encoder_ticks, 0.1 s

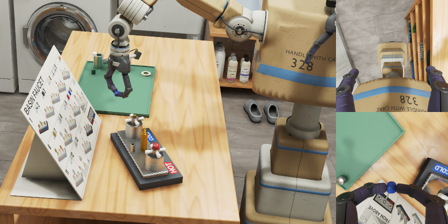R joints -3 119 -18 86 -70 30 38, 246 -647 967, 0 -1 -100, 64 76 -1, 13, tips 0 -16 129, 0 14 131. L joints 165 -12 -120 81 -41 77 -70, 284 -8 1186, 0 0 -100, 0 -100 0, 126, tips 0 75 146, 0 -74 147. Torso joints 465. Base. Camera 1831 -332 1810, -87 -8 -48, -13 99 8
2018,3406,1844,3023,1257,2393,2479,13,0,-16,129,0,14,131,3929,1907,685,2966,1579,2929,1253,126,0,75,146,0,-74,147,465,0,0,2048

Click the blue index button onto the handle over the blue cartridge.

1893,3442,1980,3020,1271,2423,2559,0,0,-9,126,0,4,126,3930,1907,684,2965,1579,2931,1253,126,0,75,146,0,-74,147,465,0,0,2048
